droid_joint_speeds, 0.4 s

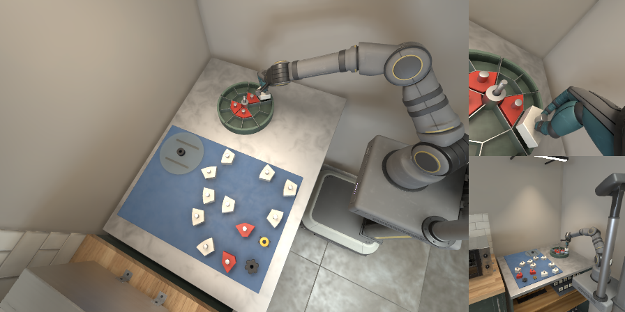R joints 35 51 43 78 -76 50 78, 628 -126 93, 0 0 -100, 73 -69 0, 4, tips 13 28 105, 13 51 106, 5 37 55. Torso joints 580. Base. Camera 408 418 855, 24 -28 -93, -90 -43 -10

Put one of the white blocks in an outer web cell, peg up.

[0.00, 0.00, -0.01, 0.03, -0.02, -0.02, 0.03, 1.00, 0.000, 0.000, 0.000, 0.000, 0.000, 0.000, 0.000, 0.000, 0.000, 0.000, 0.000, 0.000, 0.000]
